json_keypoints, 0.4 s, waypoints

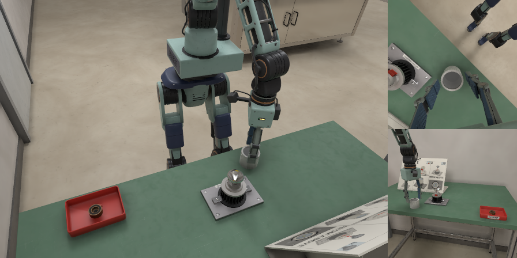R 504 2 924, 0 0 -100, -90 45 0, 70. Base. Camera 1011 -373 1506, -72 26 -65, 32 95 3
{"arm": {"points": [504.2, 2.6, 1043.8, 544.7, -17.8, 923.8, 463.8, 22.5, 923.7]}, "base": [0.0, 0.0, 0.000]}

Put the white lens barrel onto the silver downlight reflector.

{"arm": {"points": [503.8, 2.4, 1023.8, 543.9, -17.7, 903.9, 464.6, 22.4, 903.7]}, "base": [0.3, -0.1, 0.000]}
